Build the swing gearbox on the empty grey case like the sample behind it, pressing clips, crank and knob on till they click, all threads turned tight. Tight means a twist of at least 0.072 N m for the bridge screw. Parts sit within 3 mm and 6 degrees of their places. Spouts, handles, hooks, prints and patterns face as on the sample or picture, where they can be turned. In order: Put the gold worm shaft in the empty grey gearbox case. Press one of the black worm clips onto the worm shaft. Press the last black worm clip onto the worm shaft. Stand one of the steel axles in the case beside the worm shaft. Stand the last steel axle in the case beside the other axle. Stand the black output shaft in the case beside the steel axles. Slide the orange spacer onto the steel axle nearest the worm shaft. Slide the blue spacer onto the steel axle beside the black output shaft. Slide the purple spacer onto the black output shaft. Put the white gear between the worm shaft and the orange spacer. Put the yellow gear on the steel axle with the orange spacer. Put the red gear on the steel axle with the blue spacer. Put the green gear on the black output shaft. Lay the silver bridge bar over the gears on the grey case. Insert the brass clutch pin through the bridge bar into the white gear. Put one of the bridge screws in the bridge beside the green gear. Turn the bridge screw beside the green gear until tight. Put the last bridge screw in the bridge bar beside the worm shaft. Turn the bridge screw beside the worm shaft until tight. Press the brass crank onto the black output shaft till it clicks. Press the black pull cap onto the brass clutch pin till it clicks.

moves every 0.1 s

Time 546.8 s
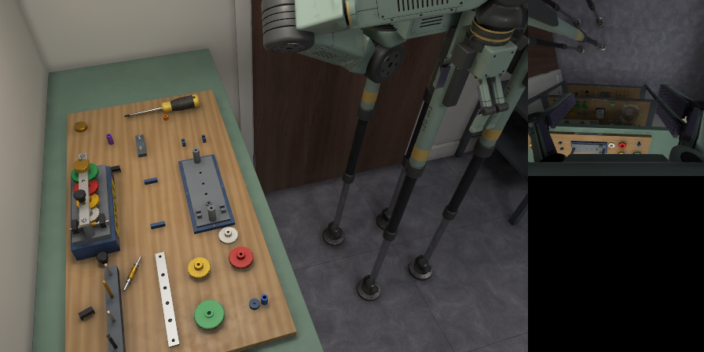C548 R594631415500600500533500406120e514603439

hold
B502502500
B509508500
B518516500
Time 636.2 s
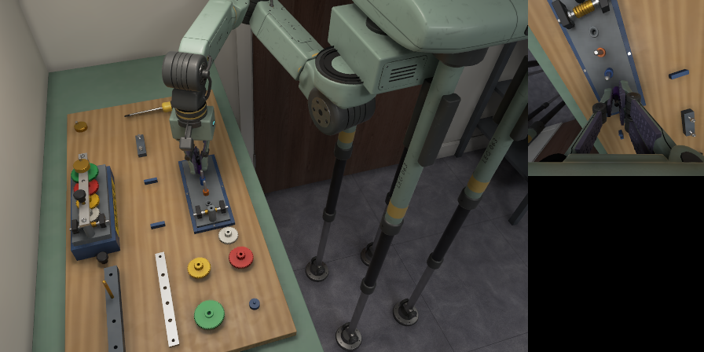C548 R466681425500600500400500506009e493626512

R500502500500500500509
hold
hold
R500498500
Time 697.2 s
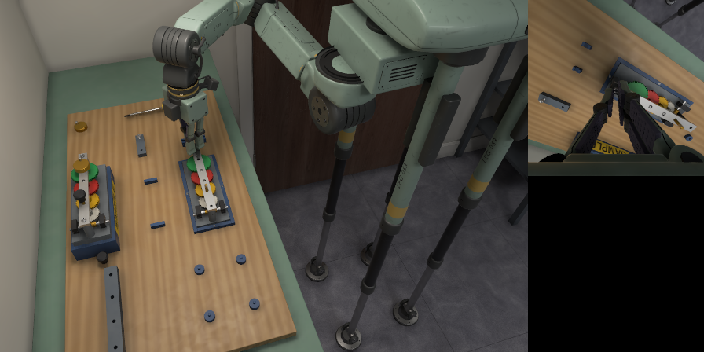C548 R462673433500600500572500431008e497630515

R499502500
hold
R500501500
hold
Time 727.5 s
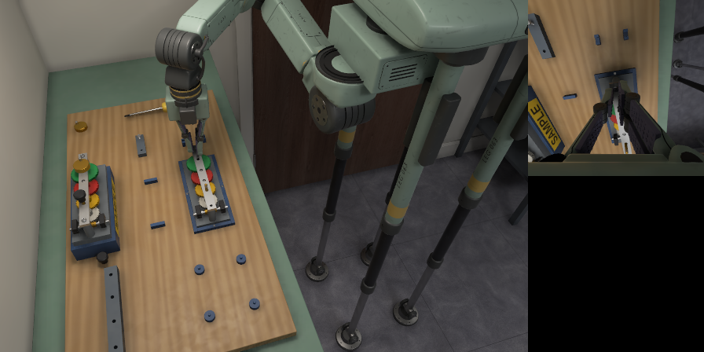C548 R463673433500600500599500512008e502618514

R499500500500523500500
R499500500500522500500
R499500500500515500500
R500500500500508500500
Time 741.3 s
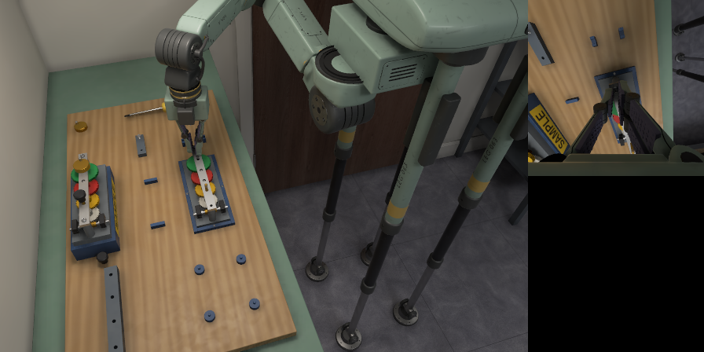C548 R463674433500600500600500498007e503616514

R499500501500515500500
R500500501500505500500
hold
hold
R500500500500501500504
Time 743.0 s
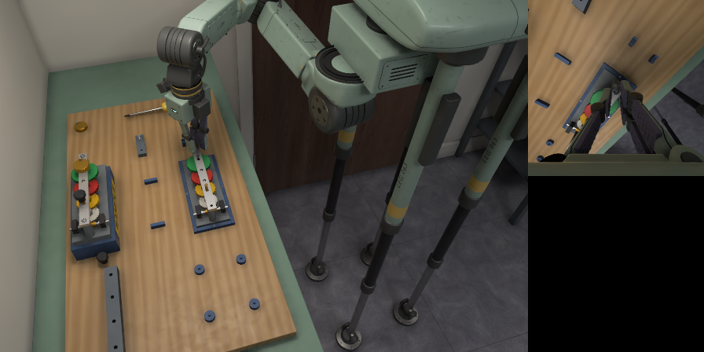C548 R464674434500600499553501585014e499629517

R500500501501442501500e501498500
R500500501500443501500e503498501
R500500501500443500500e500503501
R500500501500443500500e501501501
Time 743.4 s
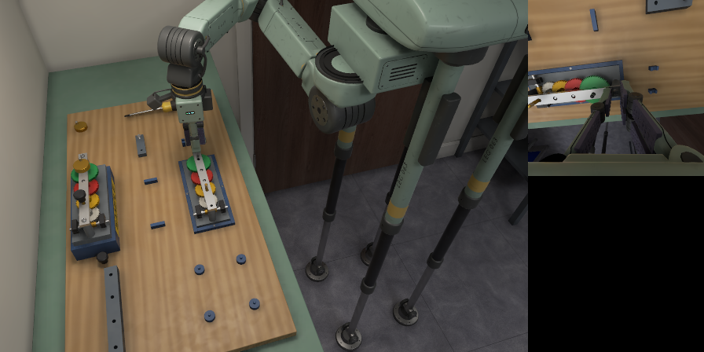C548 R464674435500600500473500596014e500628517

R499500501500443500500e500502501
R499500501500444500500e501498500
R499500501500443500500e502496500
R499500503500443500500e502501501
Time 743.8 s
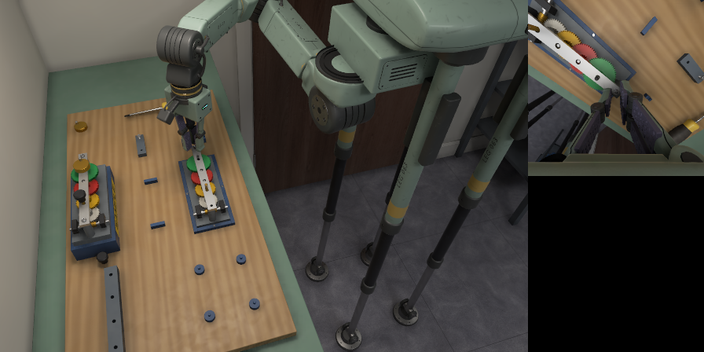C548 R463674435500600500410500544014e500628517

R499500505500446500500e505499503
R498501503500458500500e503499502
R498500501500471500486
R499500500500485500500
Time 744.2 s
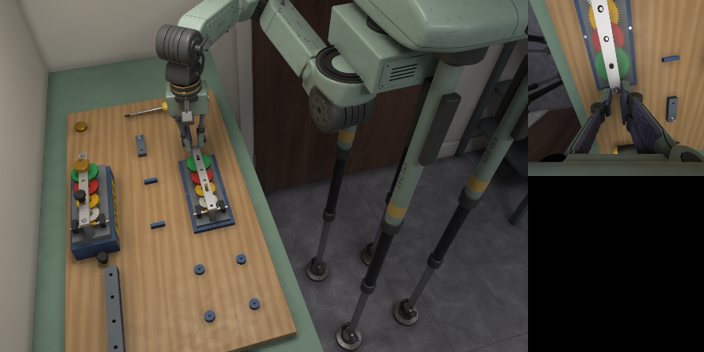C548 R463674436500600500401500484014e501629517

hold
hold
R500500500
hold
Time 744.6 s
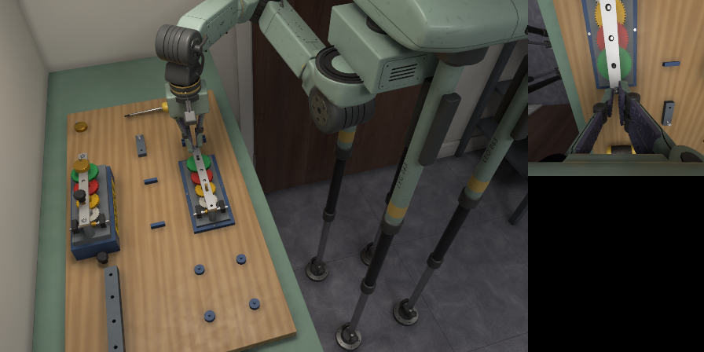C548 R463674437500600500402500479008e500629517

hold
hold
R500500500500504500500
R502500500500523500500
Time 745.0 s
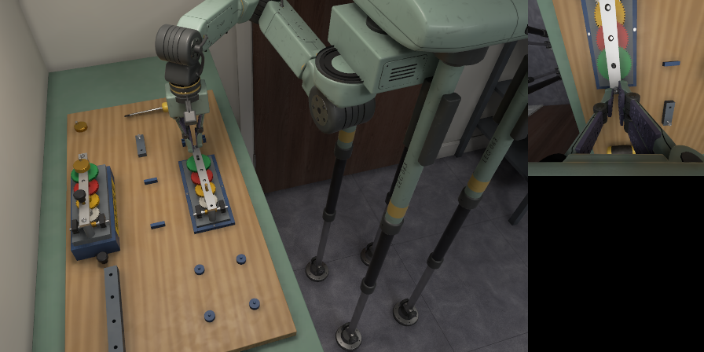C548 R463674437500600500402500481008e500629517

R503500500500544500500
R503500499500554500500
R503500499500557500500
R503500498500557500500e507485497
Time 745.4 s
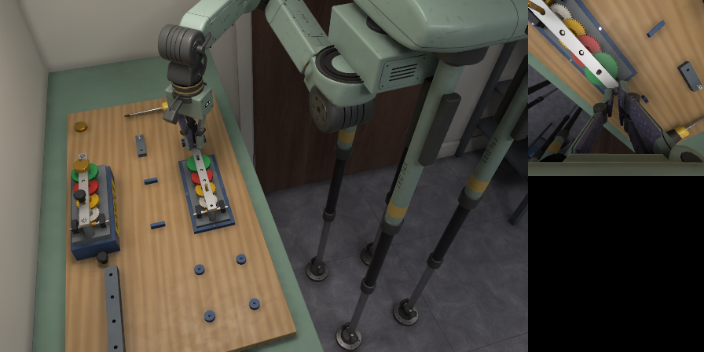C548 R464674436500600500414500551007e506619517

R502500497500557500500e499498499
R502500497500556499500e498498498
R501500497500558499500e497499498
R500500496500557500500e495504499
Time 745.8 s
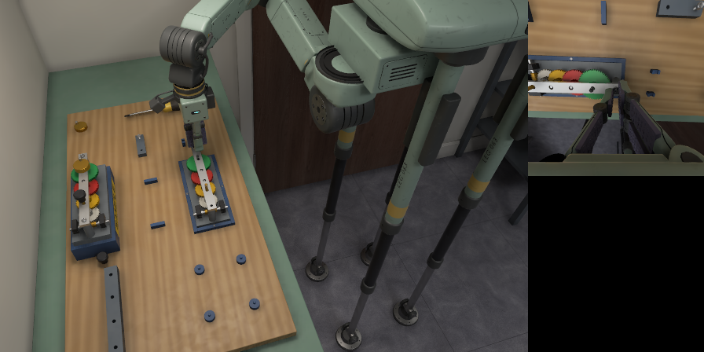C548 R465674435500600500479500598007e505618516

R500500496500557500500e497500499
R499500497500557500500e496500498
R498500497500558500500e495504500
R498500497499558500500e497501499
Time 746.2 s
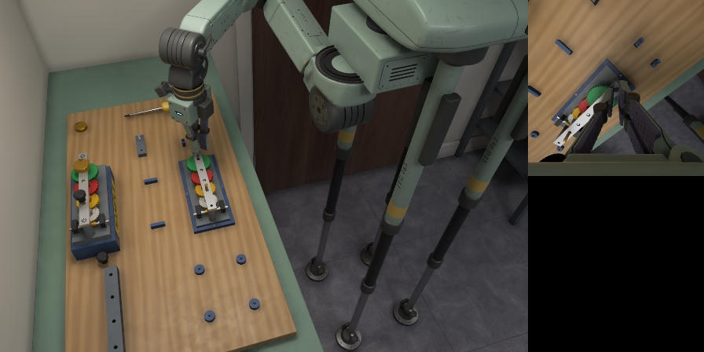C548 R465674434500600500548500588007e503619515

R497500498500558500500e497501499
R497500499500556500500e501494498
R497500499500554500500
R498500500500543500500e506486497
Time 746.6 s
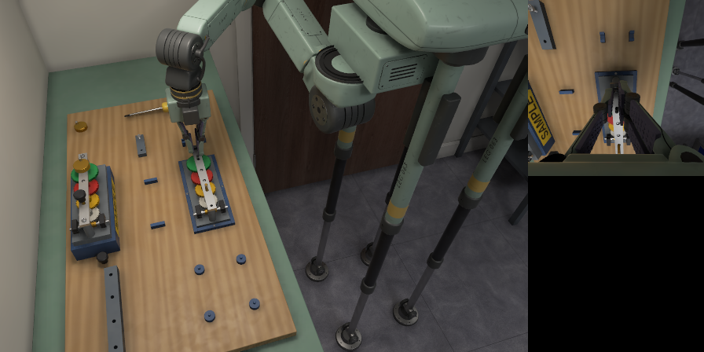C548 R463674433500600500599500515007e504615514

R498500500500529500500e499503501
R499500500500514500500
Re497505501
hold
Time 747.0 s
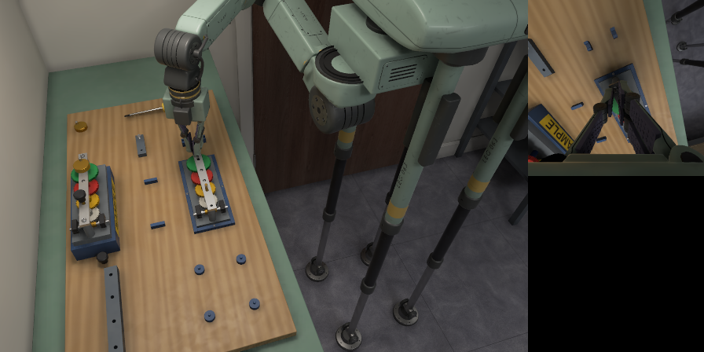C548 R463674433500600500599500487007e503616514

hold
R500500500500500500510
R500500500500500500506
hold
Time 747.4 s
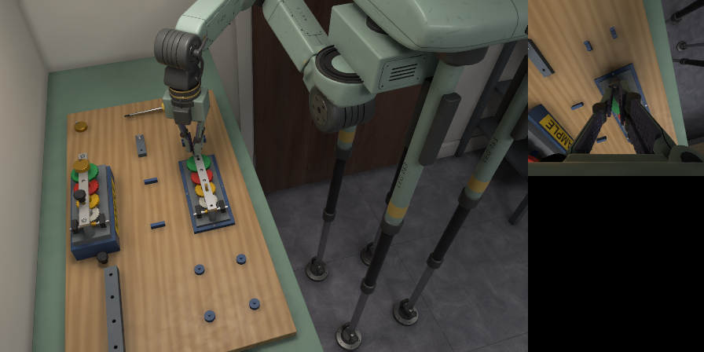C548 R463674433500600500599500487012e503616514

hold
R500500500500498500500
R501500500500487500500
R502500500500477500500
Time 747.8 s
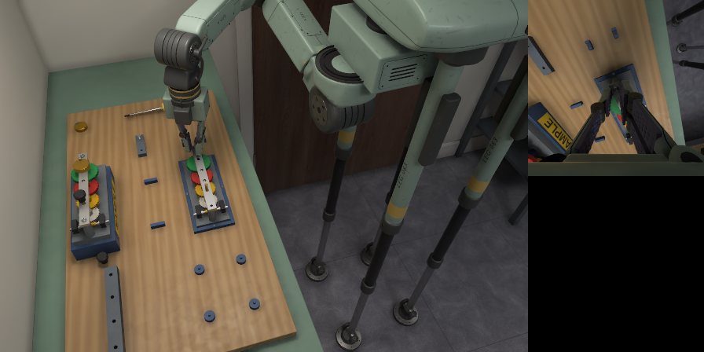C548 R463674433500600500600500494014e503617514

R502500500500477500500
R501501500500485500486
R500500500500492500500
R500500500
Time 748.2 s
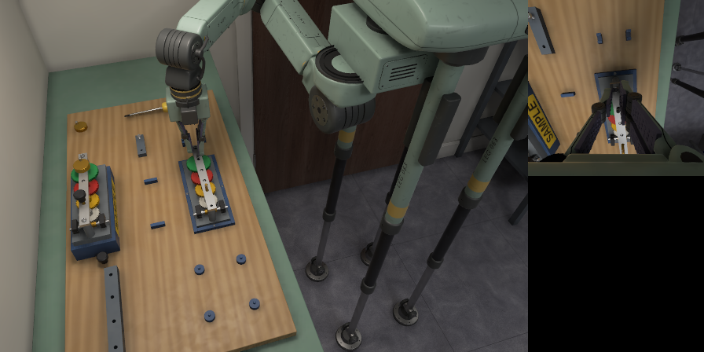C548 R463674433500600500598500519009e501620515

hold
hold
hold
hold
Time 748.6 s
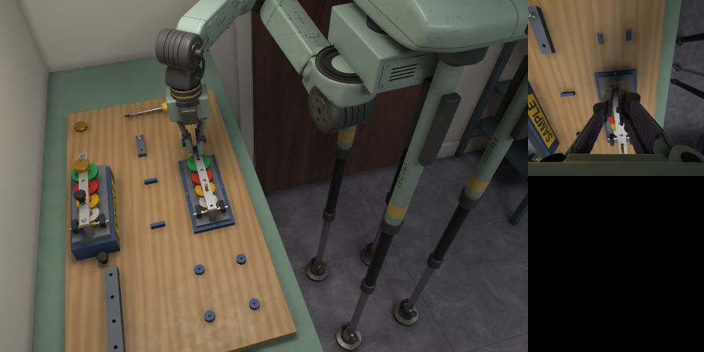C548 R463674433500600500598500519008e501620515

hold
R500500500500502500500
R499500500500513500500
R499500500500523500500
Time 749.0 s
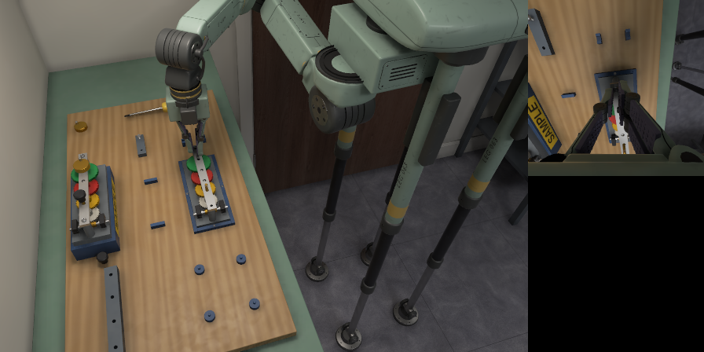C548 R463674433500600500599500512008e502619515

R499500500500522500500e504491498
R499500500500515500500
R500500500500508500500
R500500500
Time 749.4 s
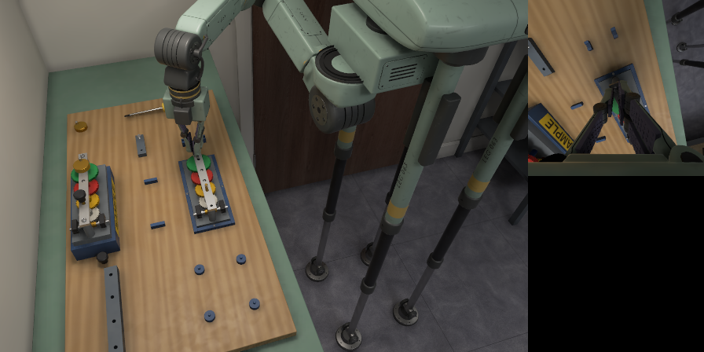C548 R463674433500600500599500488008e503616514

hold
hold
R500500500500500500510
R500500500500500500506
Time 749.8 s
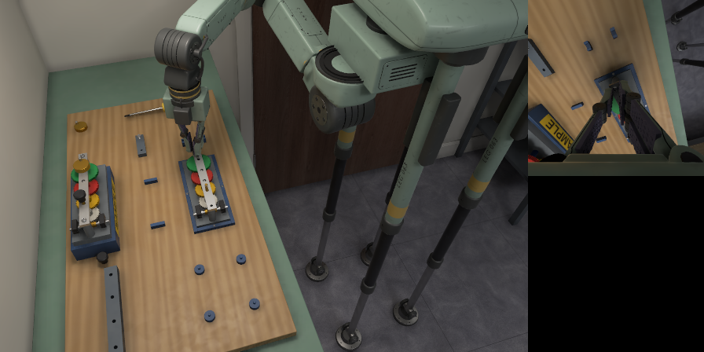C548 R463674433500600500599500487012e503616514

hold
hold
R500500501500488500500
R501500503500466500500
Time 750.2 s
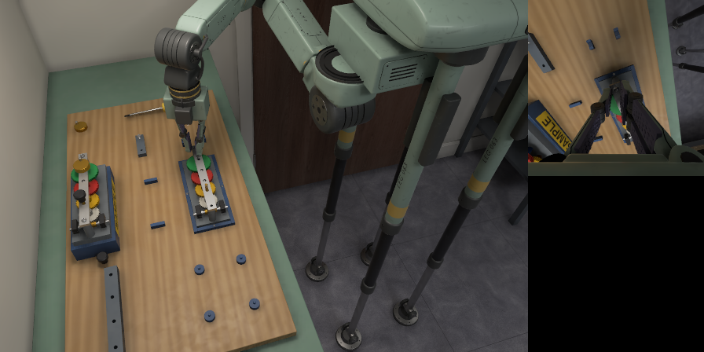C548 R463674433500600500600500500014e503617514

R502500504500449500500
R502500503500443500500e489530505
R502500501500444501500e491524503
R504501499500443500500e496510501
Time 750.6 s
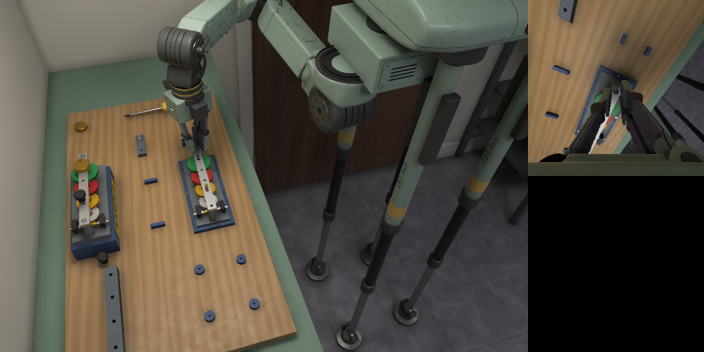C548 R464674434500600499569501573014e499628516

R504501499500451500500e497507500
R503500500500465500500e502497500
R501500501500479500486e505491500
R500500501500491500500
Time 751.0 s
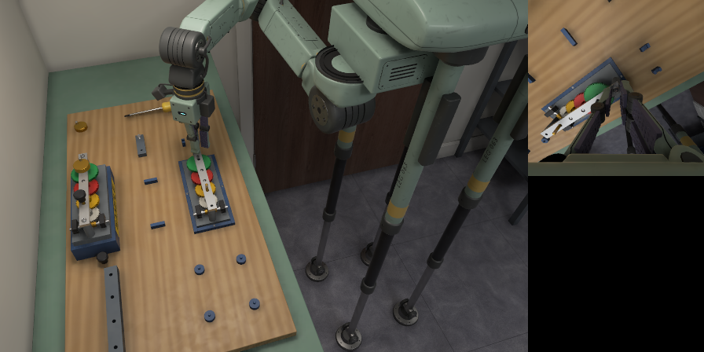C548 R465674434500600500530500595012e500627517

hold
hold
hold
hold
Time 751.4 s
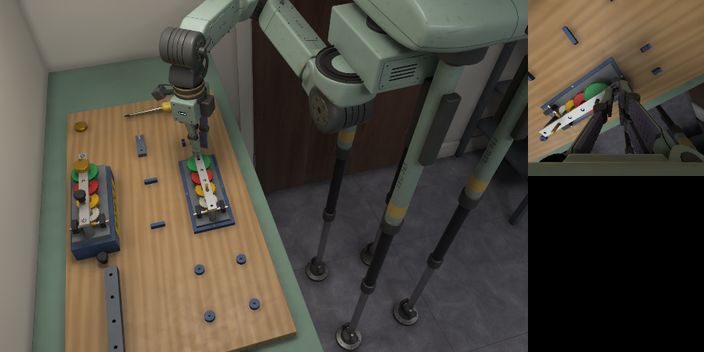C548 R465674434500600499529501596008e500627517

hold
hold
R499500499500512500500
R499500498500534500500
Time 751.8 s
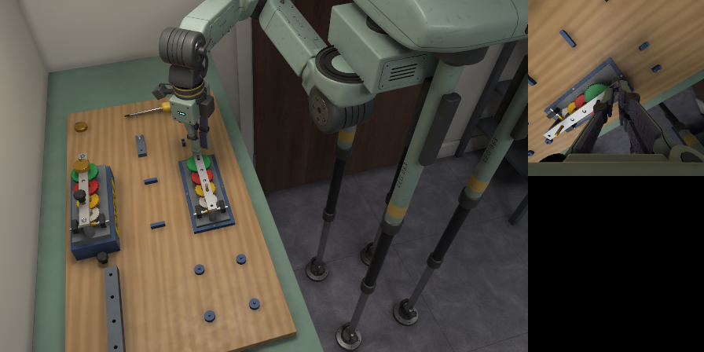C548 R465674434500600499541501591007e500626516

R498500498501551500500
R497500498501557500500e505482496
R497500498500558500500e502488495
R497500499500557500500
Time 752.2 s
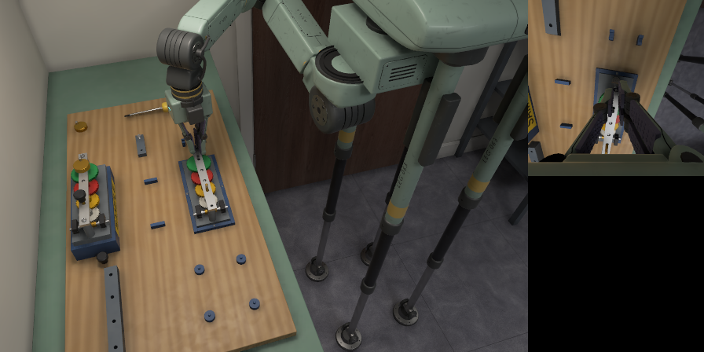C548 R464674433500600499594500533007e503618515

R497500500500550500500e506484496
R498500500500536500500e499500499
R499500500500520500500
R499500500500510500500
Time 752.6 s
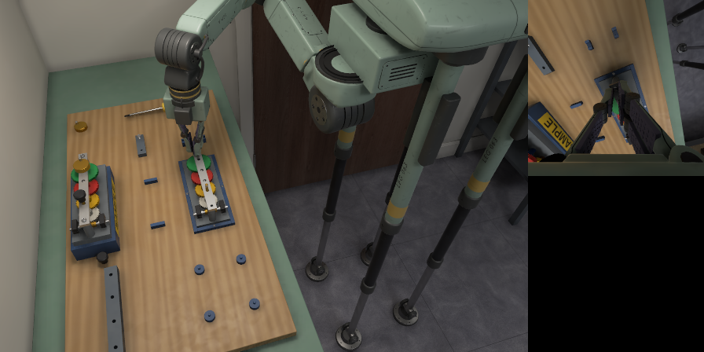C548 R463674433500600499599500489008e504615514

R500500500
hold
hold
R500500500500500500510
R500500500500500500506
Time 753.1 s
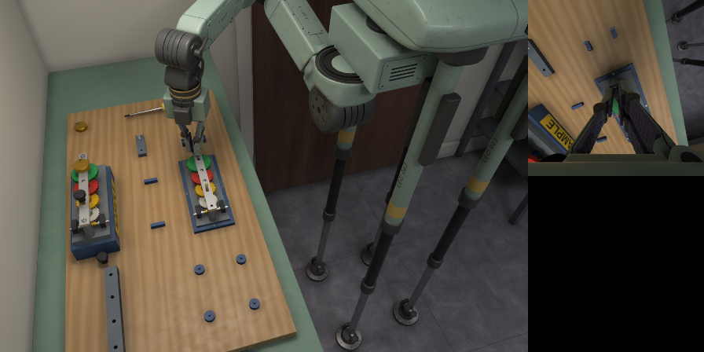C548 R463674433500600499599500487008e504614514

hold
hold
R501500500500493500500e496507501
R501500500500481500500
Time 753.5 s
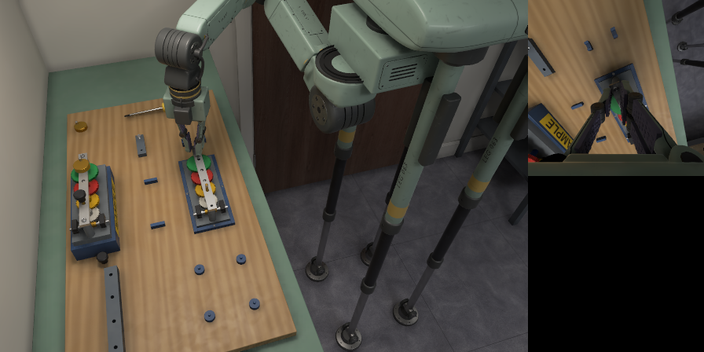C548 R463674433500600500600500491014e504615514

R501500500500476500500
R501501500500480500500
R501500500500488500486
hold
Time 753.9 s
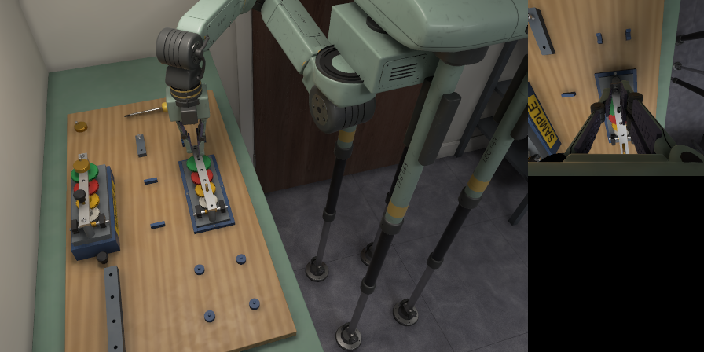C548 R463674433500600499598500518014e502620515

hold
hold
hold
hold
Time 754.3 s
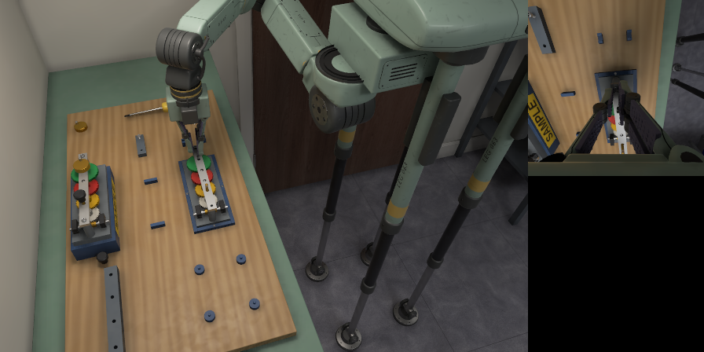C548 R463674433500600499598500519008e502620515

hold
hold
R500500500500507500500
R499500500500519500500
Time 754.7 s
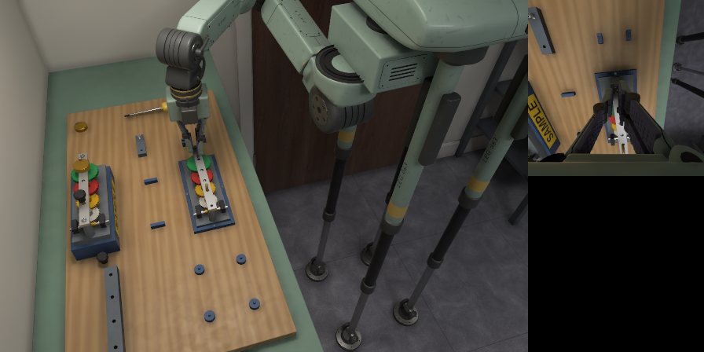C548 R463674433500600499599500516008e502619515

R499500500500524500500
R499500500500520500500
R499500500500512500500
hold
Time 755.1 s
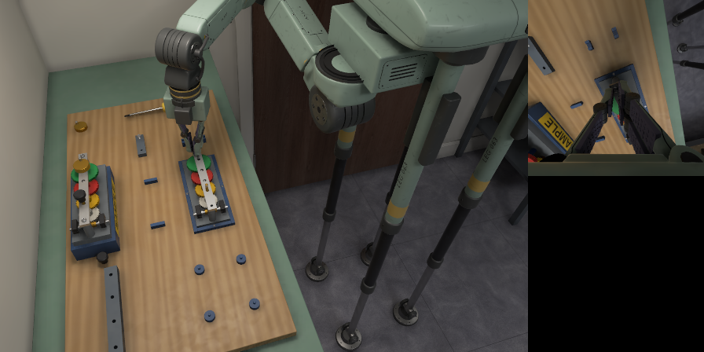C548 R463674433500600499600500490008e504615514

R500500500
hold
hold
R500500500500500500510
R500500500500500500506
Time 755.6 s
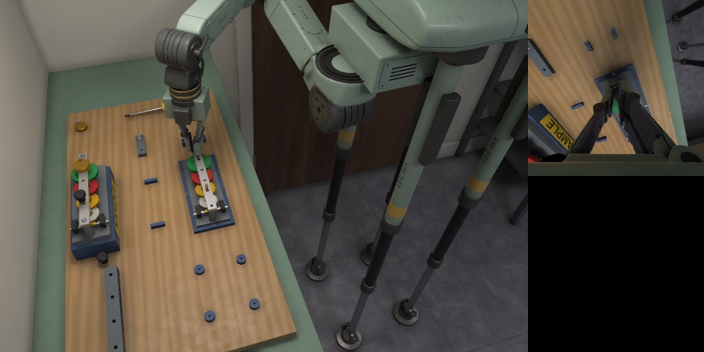C548 R463674433500600500599500488009e504614514

hold
hold
R500500500500493500500e497507501
R501500500500481500500
